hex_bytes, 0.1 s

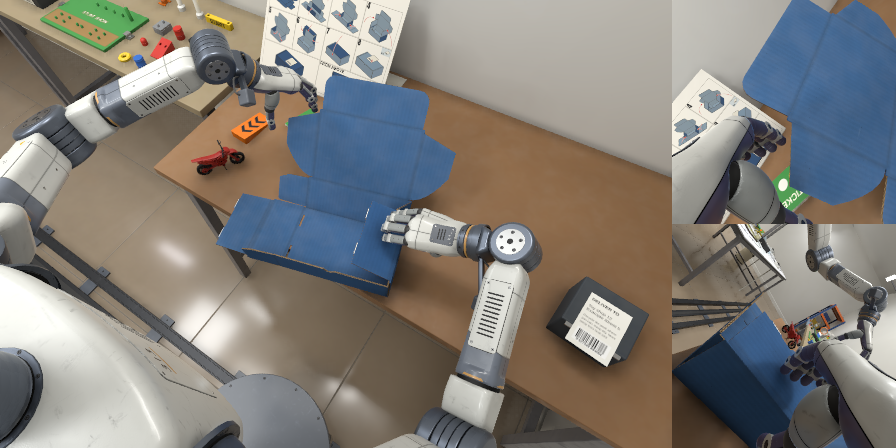R 110 711 368, -28 86 43, -91 -37 16, 70, tips 15 4 124, 21 89 126, 4 89 125, -12 90 122, -28 92 108. L -126 626 649, 8 100 4, -89 9 -45, 87, tips 15 5 124, 21 -98 125, 4 -98 126, -12 -98 122, -27 -97 106. Base. Camera 1588, -4 86 50, 100 5 0

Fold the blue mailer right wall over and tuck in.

80080080080080080044D8008008008008008008008008008008008008008008008638577E780080080017E800800800800800800800800800800800800800800800800800800
